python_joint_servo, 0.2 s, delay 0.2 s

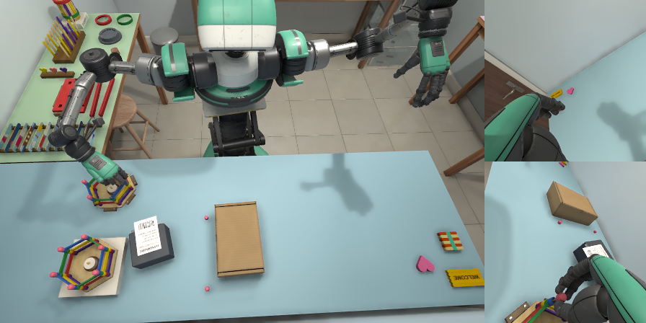R joints 107 119 -93 112 118 -72 -55, 332 -473 116, -1 0 -100, 71 71 -1, 7, tips 16 36 124, 24 57 125, 6 57 125, -10 43 56, -22 41 51. L joints 111 94 -45 105 96 -106 13, 359 458 400, 1 0 -100, -100 0 -1, 96, tips 15 12 123, 21 -106 124, 4 -106 125, -13 -107 122, -28 -104 102. Torso joints 193. Base. Camera 780 -130 912, -47 11 -88, 20 98 1
right.servo_j([1.876, 2.075, -1.627, 1.959, 2.056, -1.252, -0.967])
right.gripper.move(0.007)
right.move_thumb(0.016, 0.036, 0.124)
right.move_index(0.024, 0.057, 0.125)
right.move_middle(0.006, 0.057, 0.125)
right.move_ring(-0.010, 0.043, 0.056)
right.move_little(-0.022, 0.041, 0.051)
left.servo_j([1.932, 1.633, -0.787, 1.828, 1.681, -1.854, 0.224])
left.gripper.move(0.096)
left.move_thumb(0.015, 0.012, 0.123)
left.move_index(0.021, -0.106, 0.124)
left.move_middle(0.004, -0.106, 0.125)
left.move_ring(-0.013, -0.107, 0.122)
left.move_little(-0.028, -0.104, 0.102)
torso.move(0.193)
base.move(0.000, 0.000, 0.000)

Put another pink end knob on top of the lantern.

right.servo_j([1.869, 2.065, -1.634, 1.954, 2.052, -1.248, -0.963])
right.gripper.move(0.000)
right.move_thumb(0.017, 0.045, 0.122)
right.move_index(0.023, 0.052, 0.123)
right.move_middle(0.006, 0.054, 0.124)
